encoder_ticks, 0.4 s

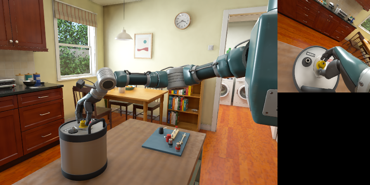R joints 70 21 -75 76 38 -71 72, 694 -12 1037, 3 14 -99, 98 -21 0, 30, tips 14 24 124, 24 69 126, 6 70 125, -10 41 59, -22 40 54. Torso joints 827. Base. Camera 147 521 1310, 46 -87 -19, -88 -47 2
2845,2287,1197,2910,2485,1240,2862,30,14,24,124,24,69,126,6,70,125,-10,41,59,-22,40,54,827,0,0,2048

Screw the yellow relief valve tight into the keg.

2846,2326,1235,2815,2831,1436,2214,30,15,24,124,23,69,126,6,70,125,-10,40,66,-21,39,57,827,0,0,2048
